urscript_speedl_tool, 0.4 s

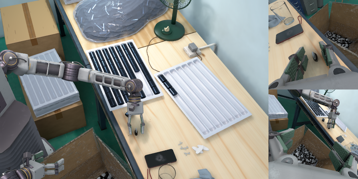R -348 1282 650, 50 51 70, 86 -26 -43, 112. L 27 1396 879, 6 69 -72, -100 0 -8, 48. Camera 1432, 1 77 64, 100 -1 0

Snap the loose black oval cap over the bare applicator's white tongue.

speedl(in_tool([0.000, 0.000, 0.000, 0.00, 0.00, 0.00]), a=5) # right
rq_move(0) # right
speedl(in_tool([0.010, -0.002, -0.023, 0.00, 0.00, 0.00]), a=5) # left
rq_move(119) # left
